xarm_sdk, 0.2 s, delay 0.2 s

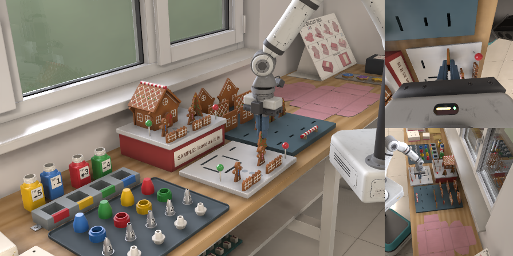R 184 416 84, 0 0 -100, -68 -73 0, 6. Base. Camera -1150 702 639, 93 -5 -36, -7 -100 -4
arm.set_servo_cartesian([184.4, 415.6, 84.3, 179.9, 0.1, -42.8])
arm.set_gripper_position(47)
base.move(0.0, 0.0, 0.0)

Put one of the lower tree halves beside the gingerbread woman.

arm.set_servo_cartesian([184.3, 415.6, 72.1, 179.9, 0.1, -42.8])
arm.set_gripper_position(28)
base.move(-0.1, 0.0, 0.0)
